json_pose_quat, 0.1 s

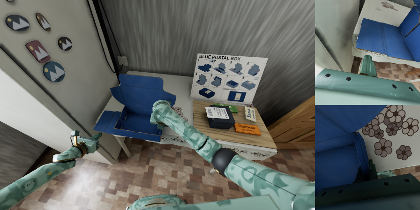R 488 -67 772, 24 -6 -97, -26 -96 0, 9. L 490 306 723, 80 -28 -54, -32 -95 3, 0. Base. Head -6 49. Camera 157 -7 1336, 66 -6 -75, -10 -100 0
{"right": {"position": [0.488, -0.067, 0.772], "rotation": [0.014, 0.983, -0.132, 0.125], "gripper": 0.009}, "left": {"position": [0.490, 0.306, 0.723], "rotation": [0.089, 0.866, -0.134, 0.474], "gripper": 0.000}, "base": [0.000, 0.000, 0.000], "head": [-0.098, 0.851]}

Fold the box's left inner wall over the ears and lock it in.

{"right": {"position": [0.489, -0.067, 0.769], "rotation": [0.011, 0.984, -0.132, 0.122], "gripper": 0.000}, "left": {"position": [0.516, 0.300, 0.719], "rotation": [0.088, 0.866, -0.132, 0.473]}}
